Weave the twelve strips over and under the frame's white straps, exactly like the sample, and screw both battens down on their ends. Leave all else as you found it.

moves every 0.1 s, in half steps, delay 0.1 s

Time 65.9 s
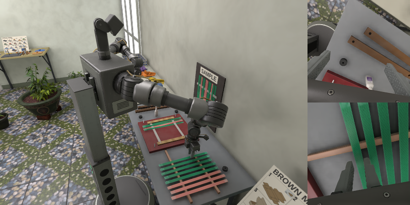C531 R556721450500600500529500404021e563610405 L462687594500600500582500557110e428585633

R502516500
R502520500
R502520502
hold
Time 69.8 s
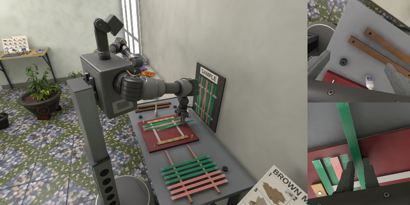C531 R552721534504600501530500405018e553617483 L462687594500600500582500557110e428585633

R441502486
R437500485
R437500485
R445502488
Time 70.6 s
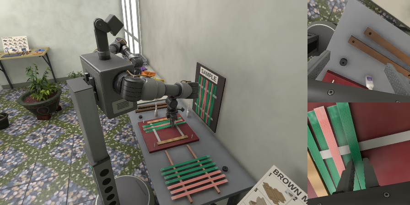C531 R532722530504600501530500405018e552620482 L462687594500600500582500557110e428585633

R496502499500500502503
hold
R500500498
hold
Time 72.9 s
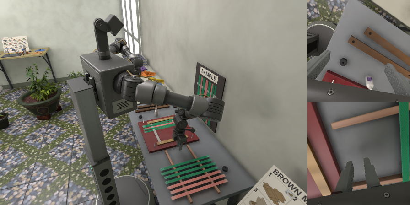C531 R539717460502600500530500405021e566613416 L462687594500600500582500557110e428585633

R518504363
R517504365
R516504363
R518502361
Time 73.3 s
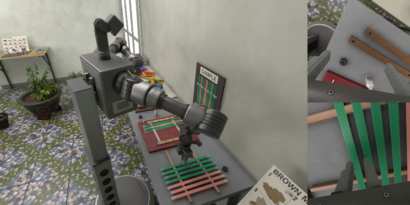C531 R543718428501600500530500405021e550606379 L462687594500600500582500557110e428585633

R518502363500500502500
R516506371
R516508387
R512508415
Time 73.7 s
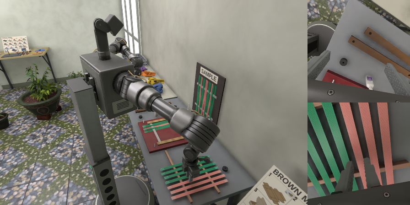C531 R546719404500600500530500404021e538601365 L462687594500600500582500557110e428585633

R508506447
R504504474
hold
hold
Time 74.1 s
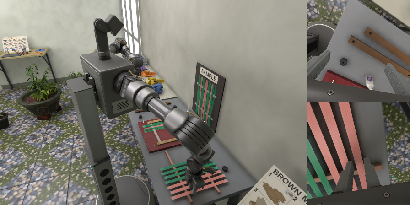C531 R548720390500600500530500405021e532598360 L462687594500600500582500557110e428585633

hold
hold
R500508502
R500518502
R500522502
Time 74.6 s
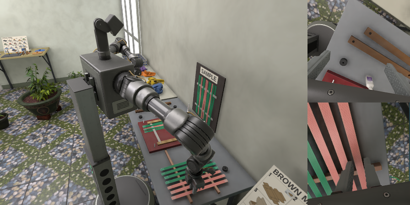C531 R548721391500600500530500405021e533599360 L462687594500600500582500557110e428585633

R500520502
R500512500
hold
R498500500
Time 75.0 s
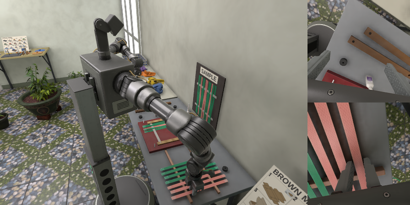C531 R548725391500600500530500405021e535601362 L462687594500600500582500557110e428585633

R498500500500500500497
hold
R500500500500500500497
hold
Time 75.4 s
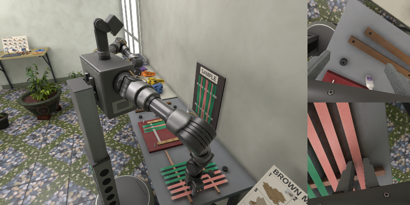C531 R548725391500600500530500405018e535601362 L462687594500600500582500557110e428585633

hold
R500500500500500500496
R500500500500500500509
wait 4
R498486502
R495474505
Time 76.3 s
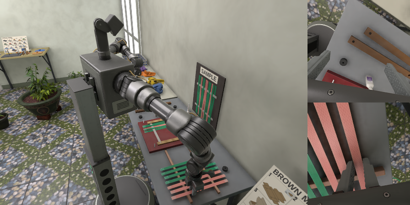C531 R548724391500600500530500405018e535600362 L462687594500600500582500557110e428585633

R486464524
R475460547
R459462575
R448470598
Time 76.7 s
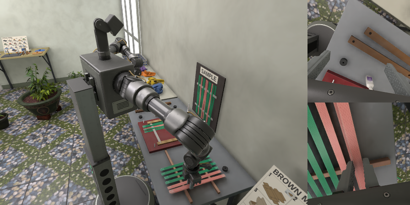C531 R544717397500600500530500404018e533598360 L462687594500600500582500557110e428585633

R441480615
R436490620
R436496620e584554605
R434496620
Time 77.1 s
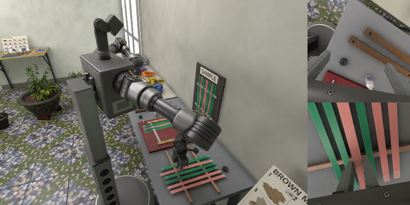C531 R532714421500600500530500405018e543604370 L462687594500600500582500557110e428585633

R436496620
R434496622
R432496622e562556731
R434494622
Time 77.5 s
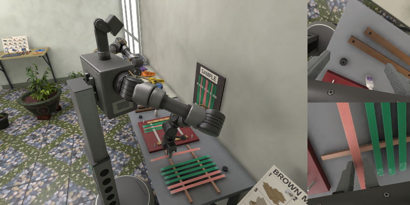C531 R519713446500600500530500405018e560617401 L462687594500600500582500557110e428585633

R434494622
R432496622
R432500620e455496718
R432504620500500500500e440484693
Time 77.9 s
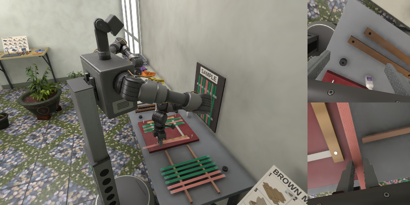C531 R504712474500600500530500405018e561624462 L462687595500600500582500557110e428585633

R434512620e431494654
R435522618e429512615
R440524609
R448522594
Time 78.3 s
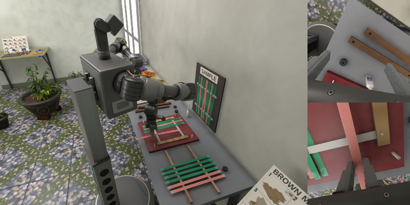C531 R492715495500600499530499405018e550624484 L462687595500600500582500557110e428585633

R462516567
R476510543
R489504521
hold
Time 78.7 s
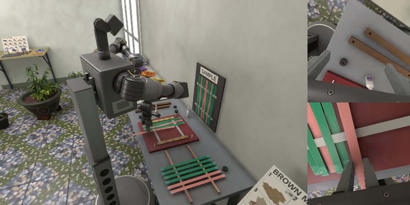C531 R485718508500600500530500405018e540626495 L462687595500600500582500557110e428585633

hold
hold
hold
R502508498497500504500
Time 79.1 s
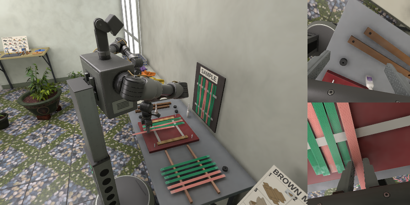C531 R485718508500600500530500405018e540627495 L462687594500600500582500557110e428585633

R508516499497500508500
R521516505499500508500
R537510511499500506500
R550504519
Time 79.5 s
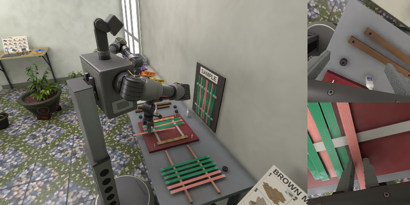C531 R488721509496600499530500405018e543628491 L462687594500600500582500557110e428585633

R555500522
R555500524
R557500524e523478483
R551500522e518478488
